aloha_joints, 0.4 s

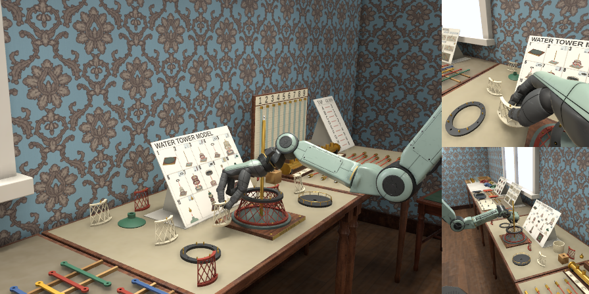R joints 0 24 81 33 -64 -1, 746 148 863, 3 53 -85, 99 10 10, 0, tips 19 46 148, 31 63 150, 8 62 149, -13 52 67. Torso joints 627. Base. Camera -58 1251 1348, 59 -78 -22, -80 -60 1
[0.005, 0.417, 1.411, 0.577, -1.112, -0.011, 0.00, 0.019, 0.046, 0.148, 0.031, 0.063, 0.150, 0.008, 0.062, 0.149, -0.013, 0.052, 0.067, 0.627, 0.000, 0.000, 0.000]

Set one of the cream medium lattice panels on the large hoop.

[-0.058, 0.341, 1.603, 0.294, -1.102, 0.372, 0.00, 0.021, 0.062, 0.142, 0.029, 0.056, 0.147, 0.007, 0.054, 0.146, -0.013, 0.052, 0.067, 0.627, 0.000, 0.000, 0.000]
